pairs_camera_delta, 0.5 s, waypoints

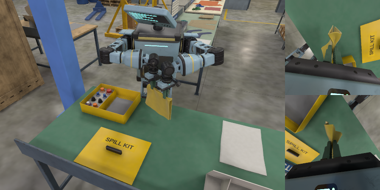R 74 -56 1317, 2 80 60, 81 -36 46, 6. L 151 9 1229, 1 80 60, -81 35 -46, 7. Base. Camera 996, -1 -81 -59

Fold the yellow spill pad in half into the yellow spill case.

R: position x=+17 y=-27 z=-6 rotation rx=+0.5 ry=+8.7 rz=+6.9 grip=-1 | L: position x=-6 y=-20 z=-16 rotation rx=+0.2 ry=+9.0 rz=+6.6 grip=-2 | base forward=+0 left=+0 turn_left=+0.0
